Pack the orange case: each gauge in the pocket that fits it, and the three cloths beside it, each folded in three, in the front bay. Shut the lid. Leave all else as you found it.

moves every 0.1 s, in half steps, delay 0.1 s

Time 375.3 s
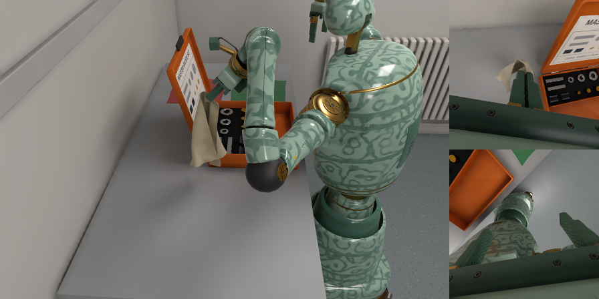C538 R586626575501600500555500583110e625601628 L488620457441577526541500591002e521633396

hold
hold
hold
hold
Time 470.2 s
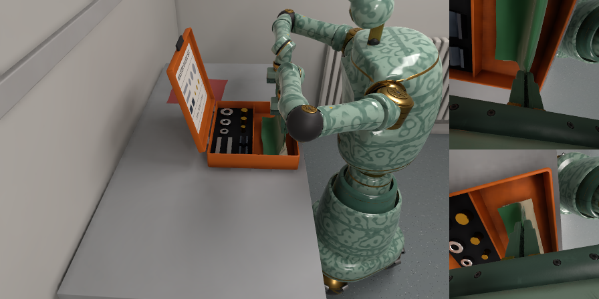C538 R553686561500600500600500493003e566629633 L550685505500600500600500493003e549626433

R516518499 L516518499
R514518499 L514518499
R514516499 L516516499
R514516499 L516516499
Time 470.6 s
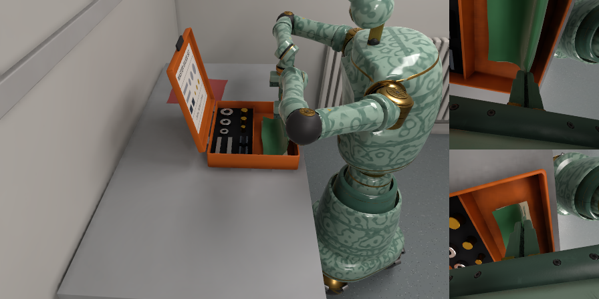C538 R556690561500600500600500493003e566632633 L553689505500600500600500494003e548629433

R514516499 L514516499
R512516500 L512514500
R510512500 L510512500
R508508500 L508508498
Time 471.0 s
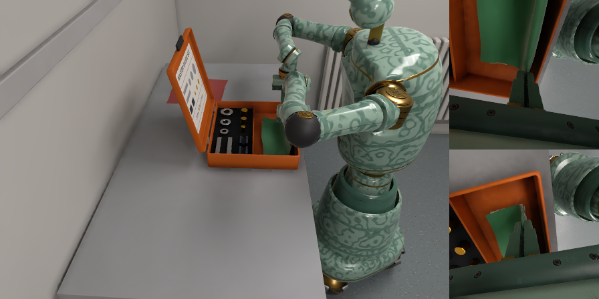C538 R559693561500600500600500493003e565634633 L556692505500600500600500493003e548631434

R506504501 L506504499
hold
hold
hold
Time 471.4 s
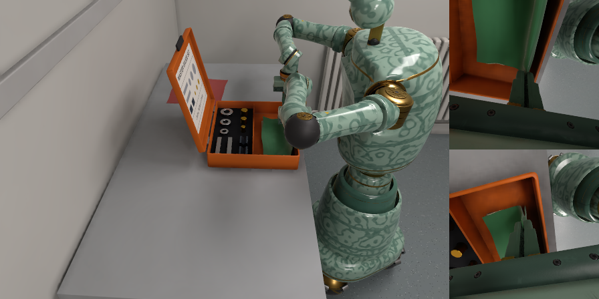C538 R560695561500600500600500493003e566635633 L557694505500600500600500494003e548632434

hold
hold
R502500498
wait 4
R500500500 L500500500
R498500500 L498502500
R494502499 L494504499
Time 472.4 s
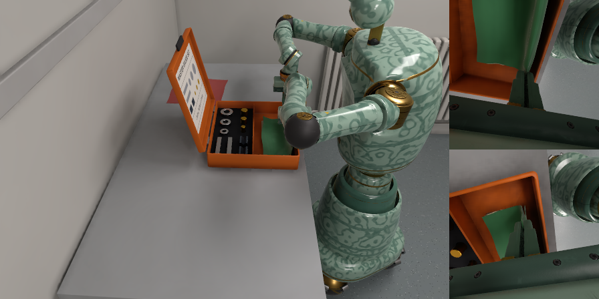C538 R560695561500600500600500493003e565635633 L557694505500600500600500494003e548632434

R490504500 L490504500
R488506500 L486506501
R486508501 L484508501
R486508501 L484510501
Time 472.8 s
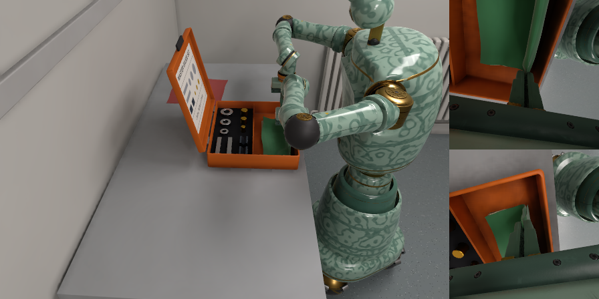C538 R558696561501600500600499493003e565635633 L554695505500600500600500494003e548632434

R486508501500500502500 L482510502
R484508501 L482508502
R484510501 L484508501
R486510501 L484510501
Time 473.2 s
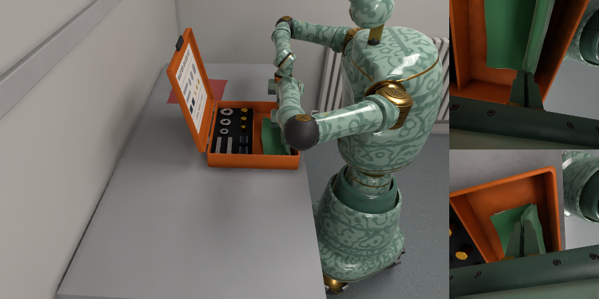C538 R554698561500600500600500493003e565636633 L551697505500600500600500494003e548633434

R486510501 L484510501
R486510501 L484510501
R486512501 L486510501
R486512501 L486512501
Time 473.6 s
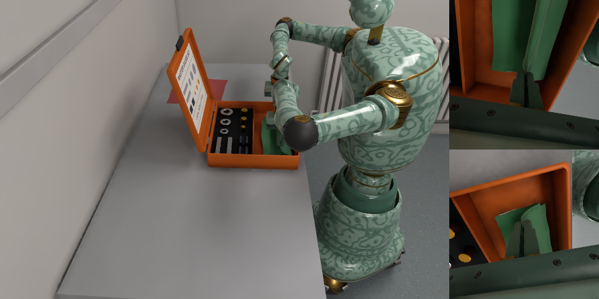C538 R551701561500600500600500493003e565637632 L547699505500600500600500493003e548634434

R486510501 L486512501
R486510501 L486512501
R486512501 L486512501
R486514503 L486514501
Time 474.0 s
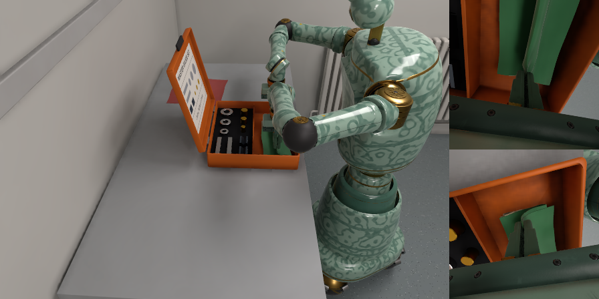C538 R548703561500600500600500493003e564639632 L544702506500600500600500494003e547636435

R486512503 L486512501
R488510500 L488510500
R490508500 L490508500
R494506499 L494506501
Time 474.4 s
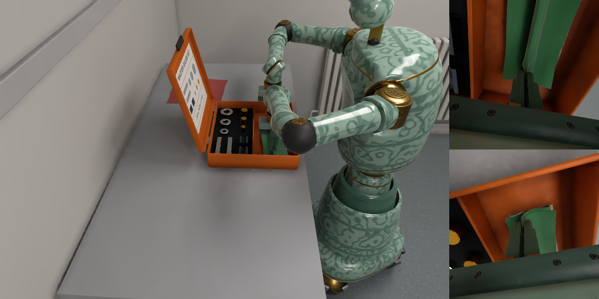C538 R545706562500600500600500493003e564640631 L541705506500600500600500494003e547637435

R496502501 L498502500
L500500500
hold
L500500500
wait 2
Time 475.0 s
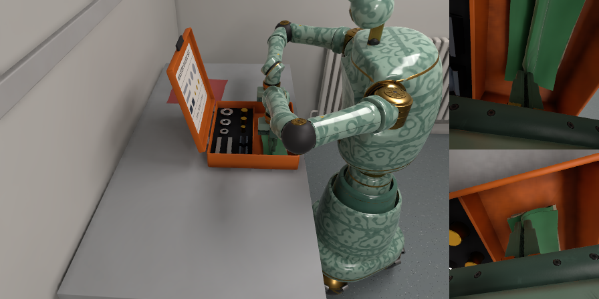C538 R544707562500600500600500493003e564640631 L540706506500600500600500494003e547638436

hold
R502500500500500500521 L502498500500502500521
hold
hold
hold
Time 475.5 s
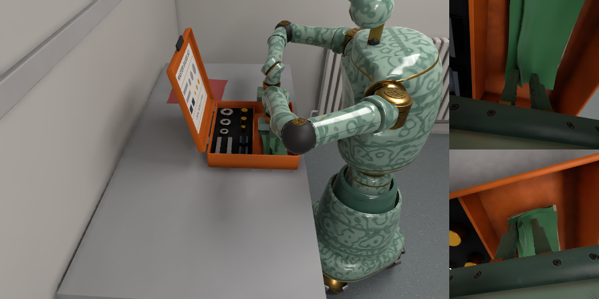C538 R544707562500600500600500493024e564640631 L540706506500600500600500493024e547638436

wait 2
R498498500 L498498500
R494496499 L494498501
R490496500 L490496500
R486494501 L486494501
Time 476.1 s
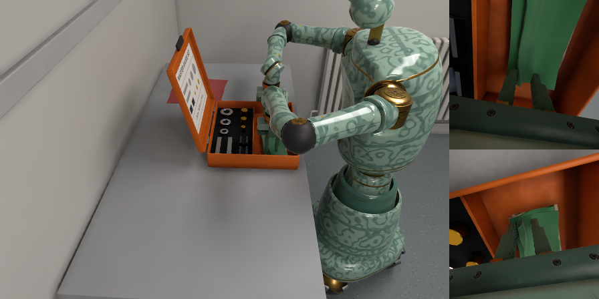C538 R543706562500600500600500493024e564640631 L539705506500600500600500493024e547638436

R482490502 L482490502
R480484500500500500504 L480484502500500500504
R482476500 L482476500
R484468499500500500508 L484468499500500500505
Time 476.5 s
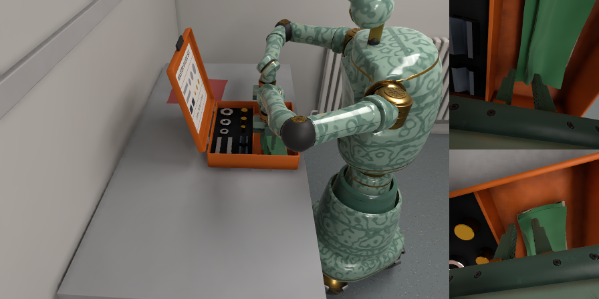C538 R539704562500600500600500493028e563639630 L535703506500600500600500493028e547636436

R484462499 L484462499
R482462500500500500506 L480460500500500500507
R475464497 L473466499
R469470496500500500506 L467470499500500500506
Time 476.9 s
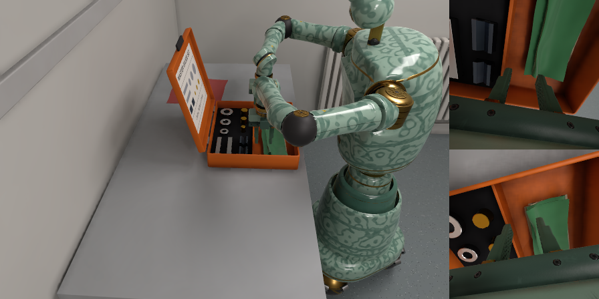C538 R535697562500600500600500493039e563635629 L531695506500600500600500493040e547632436

R464474495 L465476497
R467478497500500500505 L467478497500500502505
R471480498 L471482498
R475482497500500502503 L475484499
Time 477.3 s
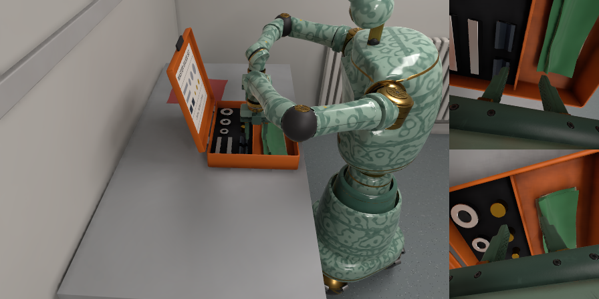C538 R528692561500600500600500493050e561631626 L524690506500600500600500493051e547629437

R479486498 L479486498
R485490497500500500500 L483490497500500500503
R489492498 L489492498
R494494499 L494494499
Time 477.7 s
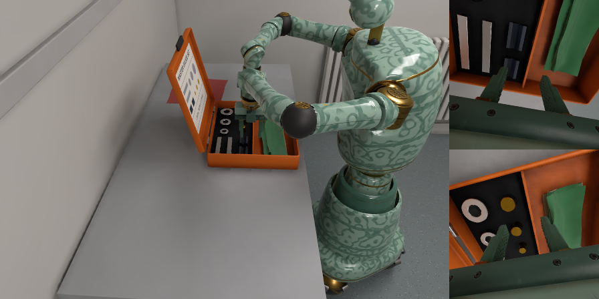C538 R524689561500600500600500493053e560629624 L520688505500600500600500493054e546627439

hold
hold
hold
B500498500
B501492501
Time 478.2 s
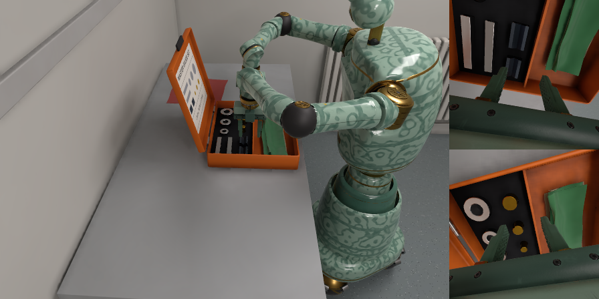C538 R523689561500600500600500493053e560629623 L519688505500600500600500493054e546627439

B502483502
L501500504 B504474502
B505465503
B506457504
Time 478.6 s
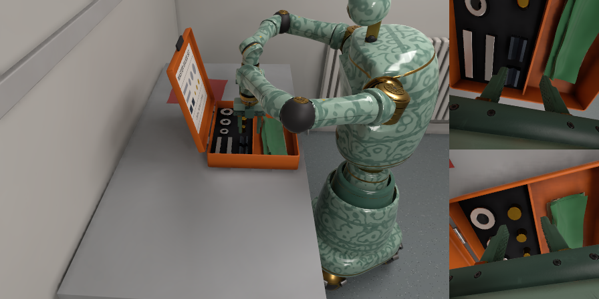C538 R522689568500600500600500493053e559629629 L519688513500600500600500493054e546627445

B507449505
B508443505
B509438506
B510434506
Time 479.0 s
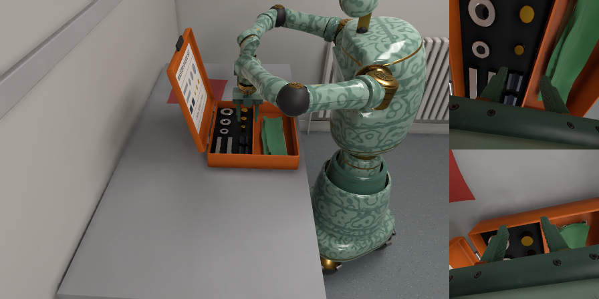C538 R521689589500600500600500495053e557629649 L518688533500600500600500494054e547627464

B510430506
B510429507
B510428507
B510429506
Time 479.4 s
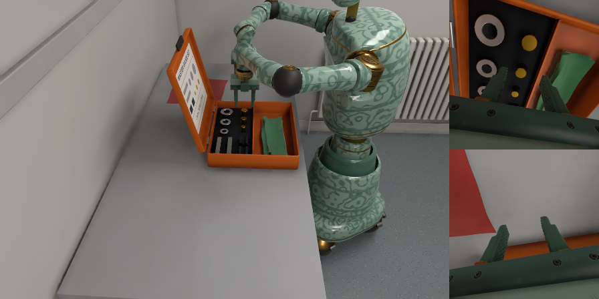C538 R518689616500600500600500497053e553629676 L516688560500600500600500496054e546627491

B510432506
B509435506
B508440506
B508446505
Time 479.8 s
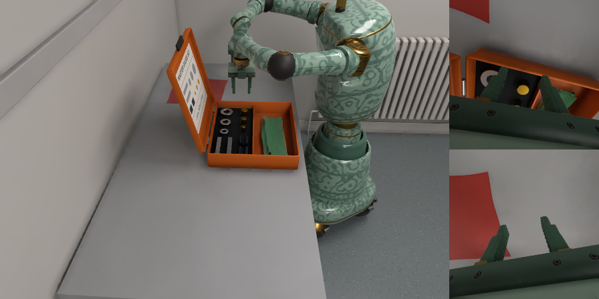C538 R515689642500600500600500498053e549629703 L514688586500600500600500498054e546627518

B507452504
B506460503
B504469503
B503477502
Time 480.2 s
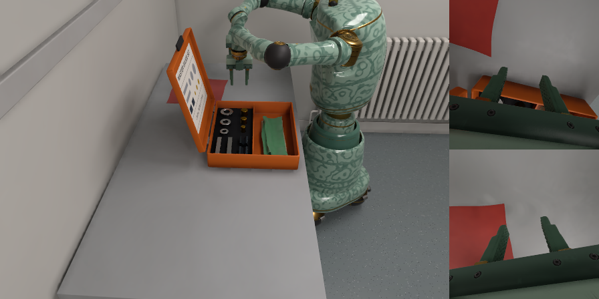C538 R513689660500600500600500500053e546629722 L513688604500600500600500499054e545627538

B502486501
hold
hold
hold
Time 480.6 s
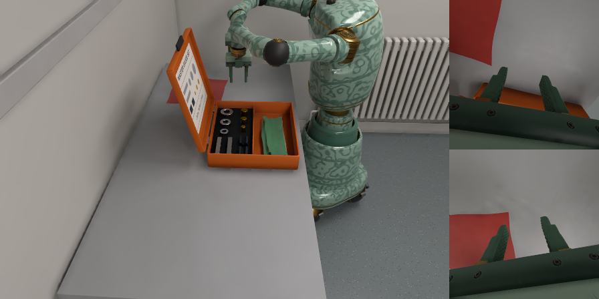C538 R512689664500600500600500500053e545629729 L512688608500600500600500500054e544627544

hold
hold
hold
hold
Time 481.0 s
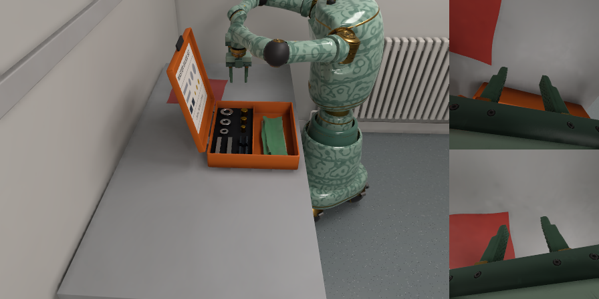C538 R512689664500600500600500500053e545629729 L512688608500600500600500500054e544627544

R500500500 L498500500
R496502501 L494500501
R492504500500502500500 L490504500500502500500
R487504498 L485506499
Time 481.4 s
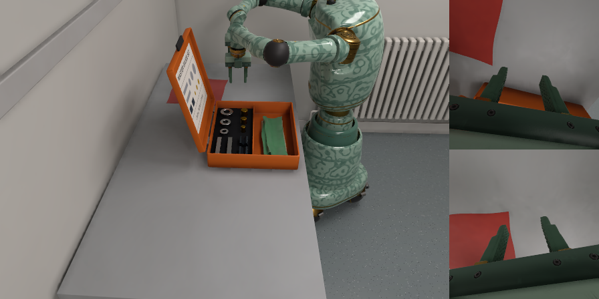C538 R512689664500600500600500500053e545629728 L511688608500600500600500500054e544627544

R484506499500502500500 L480508500500504500500
R480510500500504500500 L472508502
R473512499 L465510501500504500500
R469514498500504500500 L462514502500504500500
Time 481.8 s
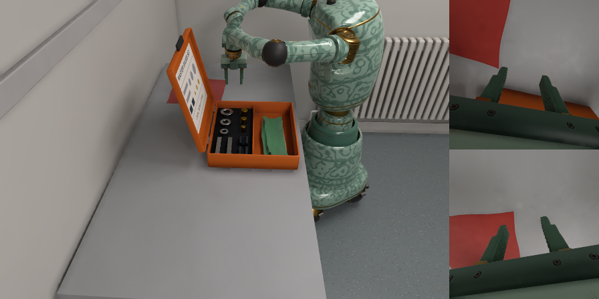C538 R508691664500600500600500497053e544630727 L506690608500600500600500497054e543628546

R465514497500506500500 L457516501500506502500
R463516497500506502500 L453518501500506502500
R461516500500506502500 L451516502500506502500
R463518499500506502500 L451516502500506500500
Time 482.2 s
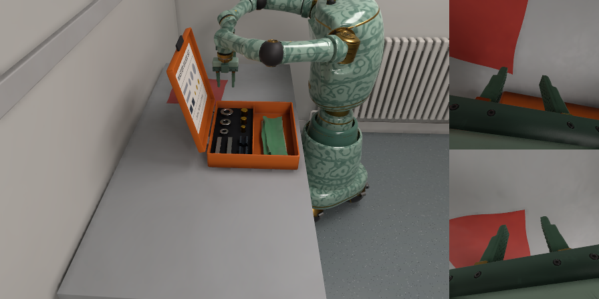C538 R500694663500600500600500494053e542632722 L497694608500600500600500493054e541630551

R461518500500506500500 L451516500500506500500
R461518498500506500500 L451518502498506502500
R461516498498506502500 L449518502498506502500
R463516497498506502500 L449516502500506502500
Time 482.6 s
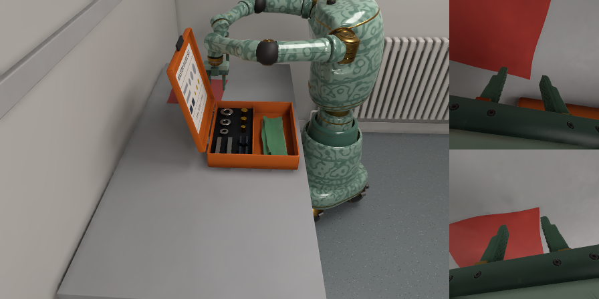C538 R492699663501600500599499489053e541634717 L486698609500600500599500489054e538632559

R463518497500506500500 L451518502500504502500
R465520497 L455520499500504502500
R471524496500504502500 L463524497
R474528495 L469528496500502502500
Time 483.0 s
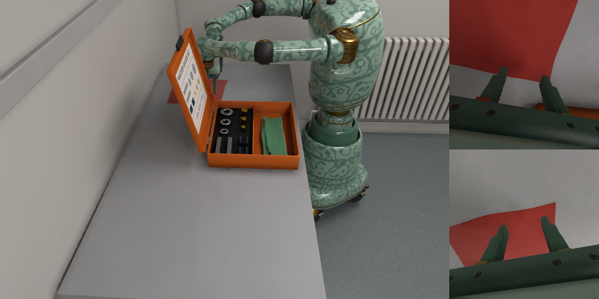C538 R484703663501600500599499486053e539638709 L476702609501600500599500485054e536636569

R480528494 L477528497
R487528495 L483526497
R493522497 L491522498
R498518498 L498518498
